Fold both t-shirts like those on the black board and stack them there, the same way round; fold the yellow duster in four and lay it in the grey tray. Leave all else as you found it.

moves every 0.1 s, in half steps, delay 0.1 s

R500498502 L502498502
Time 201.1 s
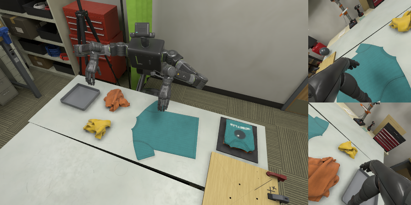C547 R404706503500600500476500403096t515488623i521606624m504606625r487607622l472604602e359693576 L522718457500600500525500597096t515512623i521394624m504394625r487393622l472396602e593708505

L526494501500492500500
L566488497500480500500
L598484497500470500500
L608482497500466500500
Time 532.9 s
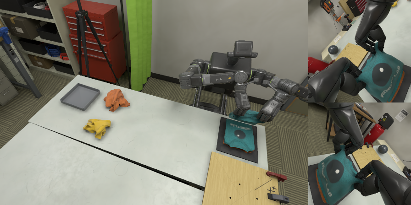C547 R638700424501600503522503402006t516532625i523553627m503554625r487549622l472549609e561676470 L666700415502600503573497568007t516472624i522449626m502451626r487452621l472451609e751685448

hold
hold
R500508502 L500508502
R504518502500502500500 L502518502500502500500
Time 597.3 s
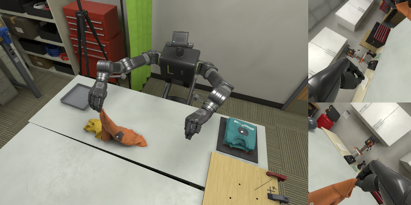C547 R440669398483588456503456410000t515541625i519554626m505547626r487547622l473549610e459678506 L547665358477577440577552537000t509453622i521453624m506456571r490460563l479461557e614676452

hold
hold
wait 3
R505506514502500498500 L505506514502502496500
R509516524504500498500 L509516524504504494500e524504501
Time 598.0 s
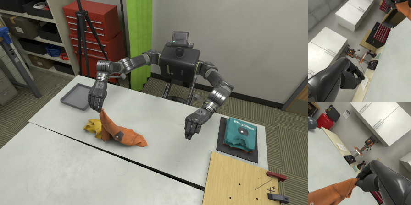C547 R440669398483588456503456410000t515541625i519554626m505547626r487547622l473549610e459678506 L547665358477577440577552537000t509453622i521453624m506456569r490459561l478460555e614676452

R508522532504500498500 L513522531506506494500
R510522533504500498500 L510522533508506494500
R511520531504500498500 L511522531508506492500
R511522531506500498500 L511522531506506492500
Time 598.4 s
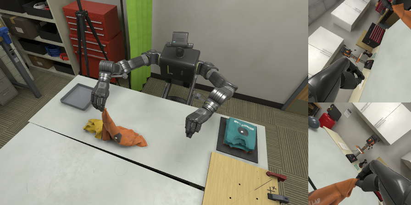C547 R442673404484589458502458409000t515541625i519554626m505547626r487547622l473549610e453684509 L549670363479580444580547537000t509453622i521453624m506456569r490459561l478460555e620678453

R509524530506500498500 L511526531506506494500
R510526533506498496500 L512528533506506494500
R510528533506498496500 L512530533508506494500t502500500
R510530535506500496500 L512528533508506494500
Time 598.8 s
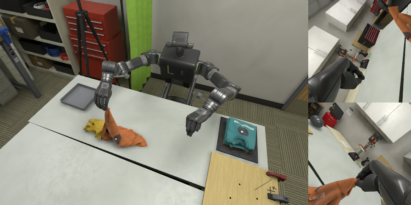C547 R444679410486591462502461408000t515541625i519554626m505547626r487547622l473549610e448690512 L551676369480583448584542535000t509453622i521453624m506456569r490459561l478460555e626680453

R510530535506500498500 L512528533508506494500
R510530533506500498500 L512528533506506494500
R512528533506500498500 L512530533506506494500
R510530533506500496500 L512530533508506494500
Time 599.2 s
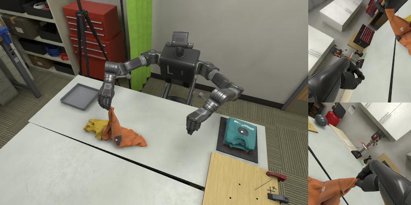C547 R446685416487593465501465406000t515541625i519554626m505547626r487547622l473549610e444695516 L554682375482586453587537534000t509453622i521453624m506456568r490459561l478460555e632683454

R510528535506500496500 L512530535508506494500
R510530535506500496500e483518521 L512528535508506494500
R512528533506500498500e483514521 L510530533506506494500
R510530533506500498500 L512528533506506494500e522508507
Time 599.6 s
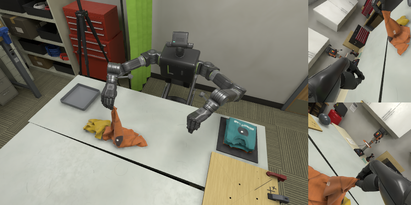C547 R448691422489594469500468405000t515542625i519554626m505547626r487547622l473549610e440700521 L556688381483589458589532532000t509453622i521453624m506456568r490459561l478460555e637686455

R510530533506498498500 L513530531508506494500e520508507
R510528533506498496500 L513526531508506494500
R510528533506500496500 L510528533508506494500
R510528533506500498500 L512530533506506494500
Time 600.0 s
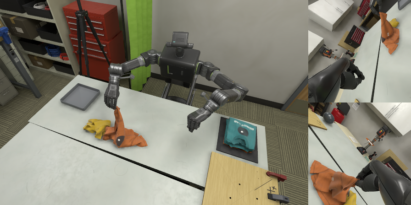C547 R451698428490596472500472404000t515542625i519554626m505547626r487547622l473549610e437703525 L559694387485592463592527530000t509453622i521453624m506456568r490459561l478460555e642688456

R510530533506500498500 L512530533506506494500
R510528533506500498500 L512530533506506494500
R510530533506500496500 L510530533508506494500
R510528533506500498500 L512530533508506494500
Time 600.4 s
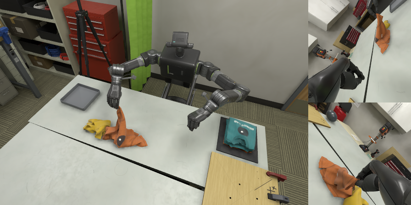C547 R453704434491597476500476403000t515542625i519554626m505547626r487547622l473549610e435707530 L561701394487594467594522527000t509453622i521453624m506456568r490459561l478460555e646690458

R510530533506500498500 L512530533508506494500
R510530533506500498500 L512528533506506496500
R510530535506500496500 L512528533508506496500
R510528535506498496500 L512530533508506496500
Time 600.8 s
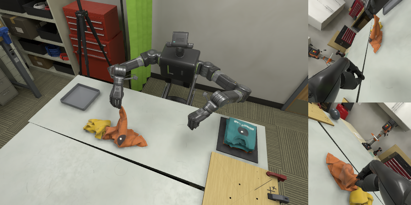C547 R455710441492598480499480402000t515542625i519554626m505547626r487547622l473549610e433710534 L563707400489596473595518524000t509453622i521453624m506456568r490459561l478460555e650693460

R510528535506498498500 L512530533508504496500
R510526533506498498500 L510530533508504496500
R512528533508500498500 L512528533508504496500e514504509
R510528533508500496500 L512528533508504496500e515502511
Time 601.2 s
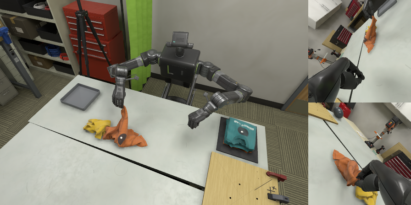C547 R457716447494598483500483401000t515542625i519554626m505547626r487547622l473549610e431713539 L566714406491597478596514522000t509453622i521453624m506456568r490459561l478460555e653695462

R510528535506498498500 L512528533508504496500
R510528535506498498500 L512530533508504496500
R510528535506498498500 L513530531508504496500
R510528533506500496500 L512530533508504496500
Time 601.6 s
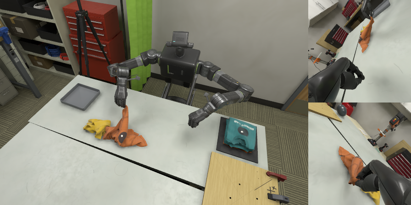C547 R459722454496599488501488401000t515542625i519554626m505547626r487547622l473549610e429715544 L569720412493598484597510520000t509453622i521453624m506456568r490459561l478460555e657696464

R510528533506500496500 L512528533508504496500
R512528533506498498500 L512528533508504496500
R510528533506498498500 L512528533508504496500
R510528535506498498500 L512530533508504496500
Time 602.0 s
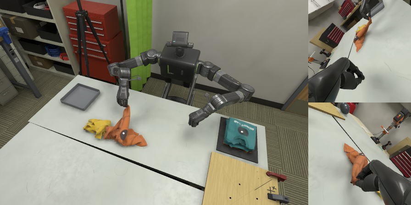C547 R461728460497600492501492400000t515542625i519555626m505548626r487547622l473549610e428717549 L571726418495599489598507518000t509453622i521453624m506456568r490459561l478460555e660698466

R510528535506500498500 L512530533508504496500
R510528535506498498500 L512530533508504496500
R510528533506498498500 L512528533508504496500
R510528533506498496500 L513528531508504496500
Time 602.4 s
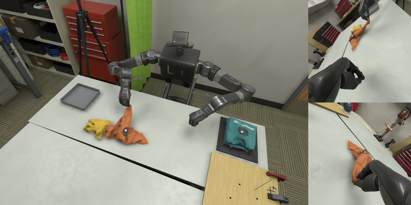C547 R463734466499600496502496400000t515542625i519555626m505548626r487547622l473549610e427719554 L574732425498600495599503516000t509453622i521453624m506456568r490459561l478460555e663700469

R510528533506500496500 L513528531508506496500
R510528533506500498500 L513528531508504496500
R511522531 L511526531
R509516526 L509518526
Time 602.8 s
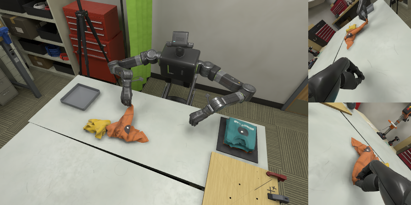C547 R466740472500600500502500400000t515542625i519555626m505548626r487547622l473549610e427720560 L576738431500600500599500513000t509453622i521453624m506456568r490459561l478460555e665702471

R507512524 L509516522
R505512522 L509516520
R505512522 L509516520
R507514522 L509516520
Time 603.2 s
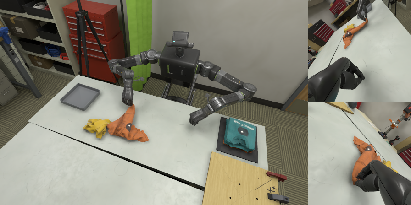C547 R467743477500600500502500400000t515542625i519555626m505548626r487547622l473549610e426719564 L578742435500600500599500513000t509453622i521453624m506456568r490459561l478460555e668703474

R507512522 L509516522
R507512522 L509514522
L505508514
R502502508
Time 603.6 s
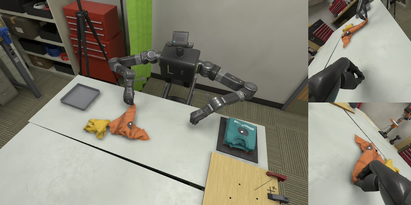C547 R468746481500600500502500400000t515542625i519555626m505548626r487547622l473549610e426719569 L580745439500600500599500513000t509453622i521453624m506456568r490459561l478460555e671703477

hold
hold
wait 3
R500498498 L502498500
hold
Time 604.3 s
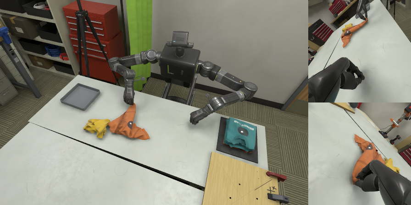C547 R468746481500600500502500400000t515542625i519555626m505548626r487547622l473549610e426719569 L580746439500600500599500513000t509453622i521453624m506456568r490459561l478460555e671703477

hold
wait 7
L498494500
L480480495500490500500
L461462488500478500500e475486471
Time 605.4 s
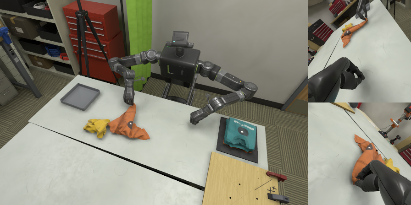C547 R468746481500600500502500400000t515542625i519555626m505548626r487547622l473549610e426719569 L580746439500600500599500513000t509453622i521453624m506456568r490459561l478460555e671703477

Re498494500 L449450483500470500500
L447446483500468500500
L447446483500468500500
L453452486498470500500
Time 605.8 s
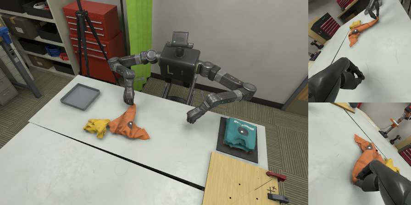C547 R468746481500600500502500400000t515542625i519555626m505548626r487547622l473549610e425718569 L571737436500600501595500530000t509453622i521453624m506456568r490459561l478460555e666700471

L468468490498480500500
hold
R500496502 L500496500
hold
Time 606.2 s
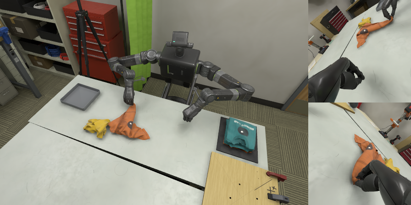C547 R468746481500600500502500400000t515542625i519555626m505548626r487547622l473549610e425718569 L564731434500600501590500543000t509453622i521453624m506456568r490459561l478460555e660698466

hold
Lt501502501i500498501
Lt502514504i499484504m500501511r500500502l501501500
Lt501532505i501464505m498491536r500502525l503505512
Lt500541503i503455501m498463552r497477555l501496538
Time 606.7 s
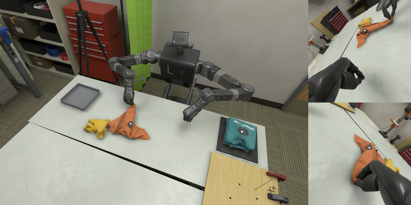C547 R468746481500600500502500400000t515542625i519555626m505548626r487547622l473549610e425718569 L564731434500600500590500543000t509456623i521449626m506457571r490459561l479460555e660698466

Lt503538499i503460497m498439542r497446556l496464551
Lt503532495i501476496m500447520r497439533l492434533
Lt503519496i499486497m500471503r500460507l494447511
Li499490497m500490499r501484499l496470495
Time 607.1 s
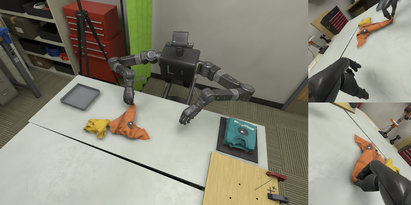C547 R468746481500600500502500400000t515542625i519555626m505548626r487547622l473549610e425718569 L564731434500600500590500543084t512502625i523404627m504403626r487414623l477428609e660698466

Lt501503499r501491499l499489495
L492498500500498500500t501492501i499503500m500505500r500503499l500508503
L470498493500490500500t501486501i499511501m500511500r500510499l500510505
L451496484500482500500t501485501i499512501m500513500l500510504
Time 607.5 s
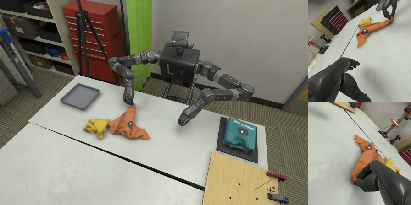C547 R468746481500600500502500400000t515542625i519555626m505548626r487547622l473549610e425718569 L564731433500600500590500544096t514510623i522396625m504395625r488397622l473402605e660698466

L439494481500478500500t501487500i499512500m500512500r500510500l499509501
L439494481500476500500t500487500i500511500m500512500r500512500l500512500
L441494481498478500500t500486500i500511500m500512500r500512500l500510500
L441494481498478500500t500488500i500511500m500512500r500512500l500503500
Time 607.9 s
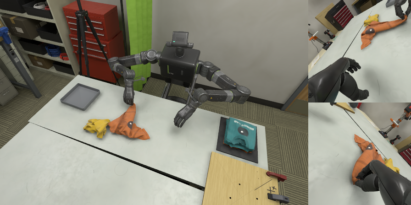C547 R468746481500600500502500400000t515542625i519555626m505548626r487547622l473549610e425718569 L553731430500600501583499555065t515492624i521412626m504411625r488413622l473418610e649697459

L439494481498478500500t500490500i500511500m500512500r500511500l500504500
L439494481500478500500t501500500i500501500m500501500r500504500l500500499e431486473
L441494481500478500500t501490498i500505499m500502499r500504500l500503500e433484477
L443494479498478502500t500499500i500504500m500503500l500502500e433486481
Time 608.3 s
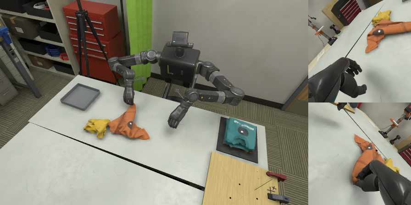C547 R468746481500600500502500400000t515542625i519555626m505548626r487547622l473549610e425718569 L541730426500600501574499567040t515480624i521424626m504425625r488426622l473424609e637695454

L441494481498478502500t500495499i500505499m500503500
L441494481498476500500t499503501i500501500m500500501l500501500
L441496481500478500500t500501500i500501500m500500501
L441494479500478500500t501490498i500506499m500503499
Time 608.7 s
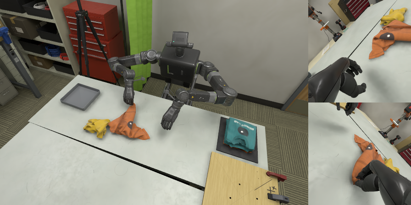C547 R468746481500600500502500400000t515542625i519555626m505548626r487547622l473549610e425718569 L529729422500600501563499578034t515476624i521428625m504426625r488428622l473426609e623692450

L441494479500478500500t500501500i500501500m500503499
L445496483498478500500t500494499i500503499m500503499
L455506488498484502500t499506502i500497501m500501501
L464512490498488502500m500500501
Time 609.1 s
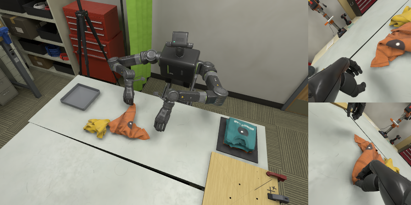C547 R468746481500600500502500400000t515542625i519555626m505548626r487547622l473549610e425718569 L517729418500600501550499586029t516474623i521431625m504428625r488428622l473426609e608691449

L468516490500490500500t500505501
L468514490500490500500t500502500
L466514492498490500500e456500506
L466514492498490502500
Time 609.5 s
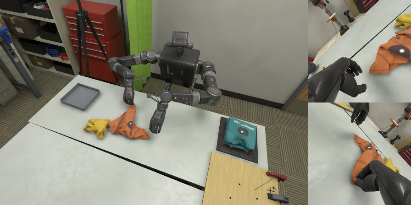C547 R468746481500600500502500400000t515542625i519555626m505547626r487547622l473549610e425718569 L510732416500600501544499590034t515478625i521429625m504429625r488428622l473426609e599692450

L466512492498490502500
L466516492500490500500
L466516492500490500500
L466516492500490500500
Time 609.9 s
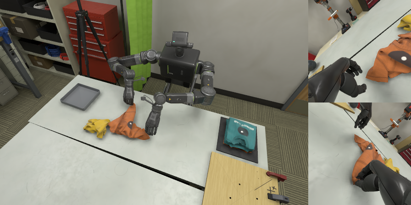C547 R468746481500600500502500400000t515542625i519555626m505547626r487547622l473549610e425718569 L503735414500600500537500593034t515478625i521429625m504429625r488428622l473426609e591693452

L468514492498490500500
L472510493498490500500
hold
L496500500500498502500
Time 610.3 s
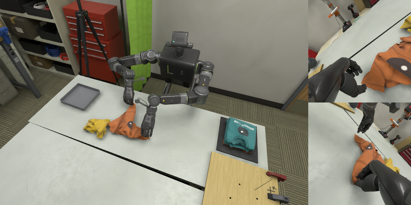C547 R468746481500600500502500400000t515542625i519555626m505547626r487547622l473549610e425718569 L496738413500600500531500595034t515478625i521429626m504429625r488428622l473426609e582694454

hold
hold
hold
L502506502
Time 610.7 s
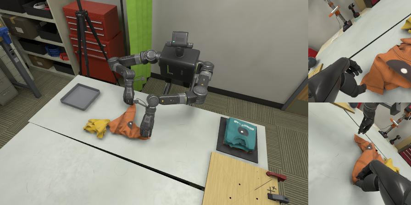C547 R468746481500600500502500400000t515542625i519555626m505547626r487547622l473549610e425718569 L495739412500600500530500595034t515478625i521429626m504429625r488428622l473426609e581694454

L502516502
L502522504
L500522504
L500522506
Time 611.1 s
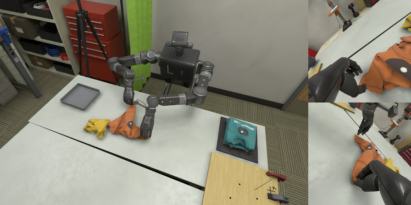C547 R468746481500600500502500400000t515542625i519555626m505547626r487547622l473549610e425718569 L495742413500600500530500595034t515478625i521429626m504429625r488428622l473426609e581696454

L500520504
L502518504
L502516502
L502516502e496504502
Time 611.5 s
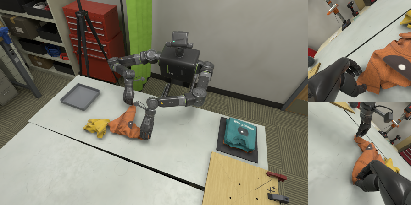C547 R468746481500600500502500400000t515542625i519555626m505547626r487547622l473549610e425718569 L495746413500600500530500595034t515478625i521429625m504429625r488428622l473426609e581699454

L502514500
L502512502
L502514502
hold
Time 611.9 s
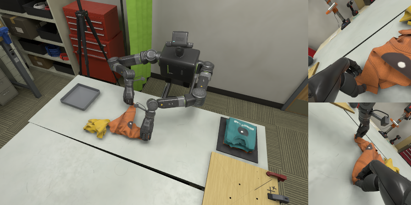C547 R468746481500600500502500400000t515542625i519555626m505547626r487547622l473549610e425718569 L495749413500600500530500595034t515478625i521429626m504429625r488428622l473426609e581699454

hold
hold
Lt500497500i500503500m500503500r500503500l500503500
L504504504t500495500i500505500m500505500r500505500l500505500
Lt500495500i500505500m500505500r500505500
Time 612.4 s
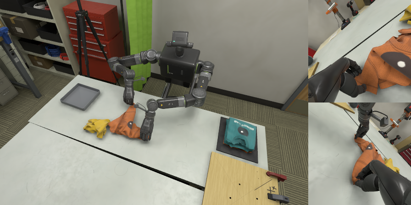C547 R468746481500600500502500400000t515542625i519555626m505547626r487547622l473549610e425718569 L495750413499600500530500595033t515478624i521429625m504430625r488428622l473426609e581700454

L504504504t500495500i500505500m500505500r500505500l500505500
L504506504t500495500i500505500m500505500r500505500l500505500
L504506506t500495500i500505500m500505500r500505500l500505500
Lt500495500i500505500m500505500r500505500l500505500
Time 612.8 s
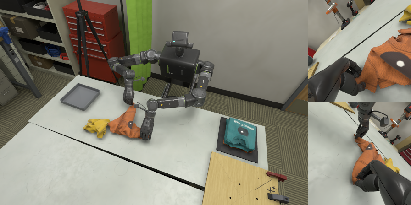C547 R468746481500600500502500400000t515542625i519555626m505547626r487547622l473549610e425718569 L495750414499600500530500595021t515472624i521436625m504436625r488435622l472433609e581700454

L506504504t501496500i500505500m500505500r500505500l500505500
Lt501495500i500505500m500504500r500505500l500505500
L506506504t500495500i500505500m500505500r500505500l500505500
L504506504t500495500i500505500m500505500r500505500l500506500
